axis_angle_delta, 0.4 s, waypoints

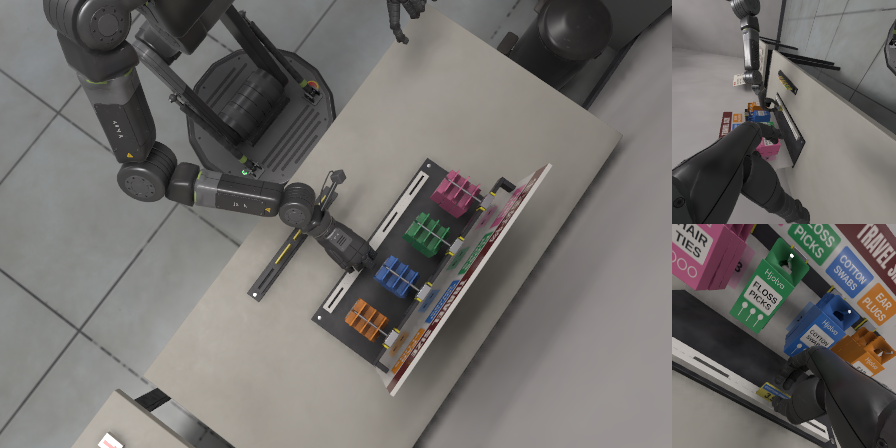R 567 -227 61, 34 -1 -94, 94 -3 34, 15, tips 15 32 124, 24 62 126, 6 61 125, -10 40 65, -22 39 59. L 359 242 201, 66 0 -75, 0 100 0, 96, tips 15 12 123, 24 -106 124, 7 -107 125, -10 -40 65, -21 -39 59. Base. Camera 572 -341 1302, -8 11 -99, 80 60 0

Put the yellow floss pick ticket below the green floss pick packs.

right position: -14.2 3.0 4.9; rotation: -0.06 0.89 0.44 5.2; gripper: 1.7; thumb: 0.0 0.0 0.0; index: 0.0 0.1 0.0; middle: 0.0 0.1 0.0; ring: 0.0 0.0 0.0; little: 0.0 0.0 0.0
left position: -0.1 0.0 0.0; thumb: 0.0 -0.1 0.0; index: 0.0 0.0 0.0; middle: 0.0 0.0 -0.1; ring: 0.0 0.0 0.0; little: 0.0 0.0 0.0
base: 0.0 0.0 0.0
